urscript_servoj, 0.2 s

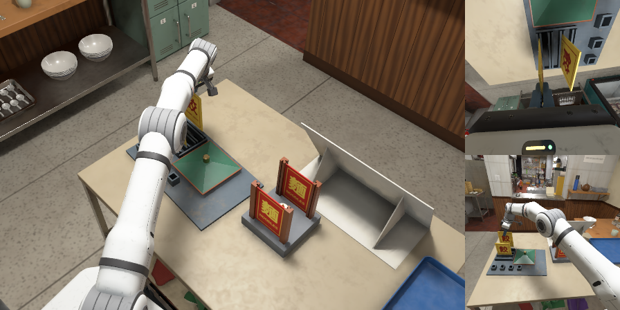R joints -25 65 40 18 63 -58, 754 394 190, 8 34 -94, -97 23 0, 2. Torso joints 557. Base. Camera -85 -384 1207, 53 38 -76, 59 -81 1
servoj([-0.4405, 1.1412, 0.6896, 0.3099, 1.1041, -1.0052])
rq_move(250)
set_torso([0.557])
set_base([0.000, 0.000, 0.0000])

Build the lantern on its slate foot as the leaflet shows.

servoj([-0.4178, 1.0207, 0.8911, 0.3056, 1.0039, -0.9475])
rq_move(255)
set_base([0.000, 0.000, 0.0001])
